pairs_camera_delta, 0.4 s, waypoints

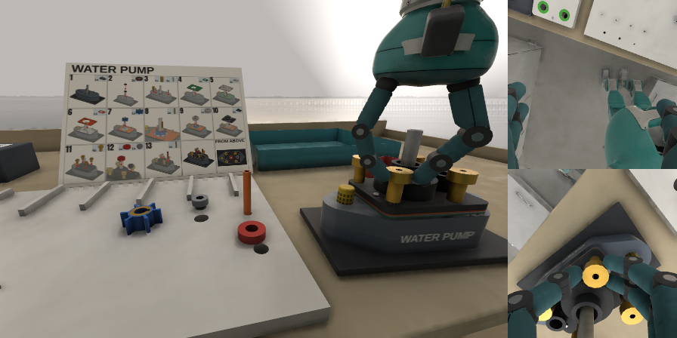R 164 0 237, 0 95 31, -87 -15 47, 21, tips 0 -18 145, 12 19 146, -12 20 146. L -355 -195 -83, 0 95 31, 88 -15 46, 126, tips 0 75 145, 12 -74 147, -12 -74 147. Base. Head -29 18. Camera 186, 0 -95 -31

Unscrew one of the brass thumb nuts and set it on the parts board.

R: position x=-2 y=+0 z=-1 rotation rx=+0.4 ry=+52.1 rz=+16.8 grip=-1 thumb thumb_x=+0 thumb_y=+0 thumb_z=-1 index index_x=+0 index_y=+0 index_z=+0 middle middle_x=+0 middle_y=-1 middle_z=+0 | L: position x=+0 y=+0 z=+0 | base forward=+0 left=+0 turn_left=+0.0 | head pan=+0.2 tilt=-0.1
